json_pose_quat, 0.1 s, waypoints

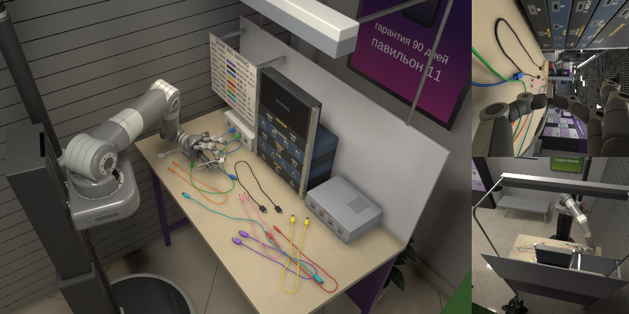R 524 251 93, 54 -84 -10, 0 -12 99, 5, tips 0 -17 158, 30 94 176, 0 11 160, -30 107 171. Camera 146 -994 1338, 25 68 -69, 94 -35 0
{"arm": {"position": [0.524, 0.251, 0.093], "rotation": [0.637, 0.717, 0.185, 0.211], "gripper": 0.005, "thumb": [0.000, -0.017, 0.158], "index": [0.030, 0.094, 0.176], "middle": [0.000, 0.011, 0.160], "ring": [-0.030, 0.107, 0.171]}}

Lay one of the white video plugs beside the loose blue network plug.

{"arm": {"position": [0.513, 0.266, 0.078], "rotation": [0.576, 0.783, 0.127, 0.198], "gripper": 0.000, "thumb": [0.000, -0.012, 0.155], "index": [0.030, 0.095, 0.177], "middle": [0.000, 0.002, 0.156], "ring": [-0.030, 0.101, 0.174]}}
